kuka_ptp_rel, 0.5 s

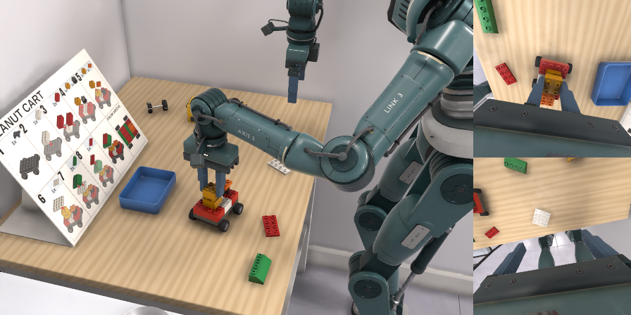R joints 121 -4 -134 107 -62 42 -94, 352 14 214, 0 0 -100, 0 -100 0, 110. L joints 34 38 -35 84 48 -95 99, 483 310 95, -1 1 -100, 97 -25 -1, 30. Torso joints 466. Base. Camera 205 1168 840, 20 -78 -59, -97 -26 1

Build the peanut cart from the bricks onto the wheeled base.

L: PTP_REL {A1 -0.13, A2 -0.10, A3 -0.12, A4 -0.39, A5 -0.13, A6 0.44, A7 -0.43}
L: GRIP(18.6)
